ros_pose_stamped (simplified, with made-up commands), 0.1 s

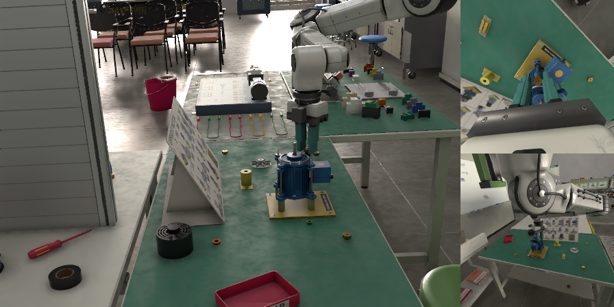R 661 105 888, 0 0 -100, -72 69 0, 25. Base. Camera 866 1382 1369, 0 -93 -36, -100 2 -5
pose: {position: {x: 0.6609, y: 0.1049, z: 0.8878}, orientation: {x: -0.392, y: 0.920, z: 0.001, w: 0.000}}
gripper: {position: 0.0246}
base: {forward: 0.0000, left: 0.0000, turn_left: 0.000}

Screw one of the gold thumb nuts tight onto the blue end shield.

pose: {position: {x: 0.6612, y: 0.1055, z: 0.8879}, orientation: {x: -0.609, y: 0.793, z: 0.001, w: 0.002}}
